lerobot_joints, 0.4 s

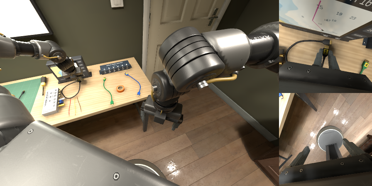R joints 109 -6 -83 123 -83 18 -138, 316 24 931, 0 0 -100, 0 -100 0, 110. L joints -54 114 22 91 -45 -6 154, 496 652 791, 27 24 -93, 67 -74 0, 19. Torso joints 621. Camera 123 28 1314, 61 23 -76, 36 -93 0
{"right_j1.pos": 108.6, "right_j2.pos": -6.0, "right_j3.pos": -83.2, "right_j4.pos": 123.5, "right_j5.pos": -83.4, "right_j6.pos": 17.9, "right_j7.pos": -138.4, "right_grip.pos": 100, "left_j1.pos": -53.8, "left_j2.pos": 114.3, "left_j3.pos": 21.7, "left_j4.pos": 91.0, "left_j5.pos": -45.5, "left_j6.pos": -5.6, "left_j7.pos": 153.6, "left_grip.pos": 17, "t1.pos": 621.4}

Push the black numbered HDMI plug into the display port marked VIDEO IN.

{"right_j1.pos": 108.6, "right_j2.pos": -6.0, "right_j3.pos": -83.2, "right_j4.pos": 123.5, "right_j5.pos": -83.4, "right_j6.pos": 17.9, "right_j7.pos": -138.4, "right_grip.pos": 100, "left_j1.pos": -53.9, "left_j2.pos": 114.2, "left_j3.pos": 21.6, "left_j4.pos": 90.5, "left_j5.pos": -45.3, "left_j6.pos": -5.6, "left_j7.pos": 153.2, "left_grip.pos": 0, "t1.pos": 621.4}
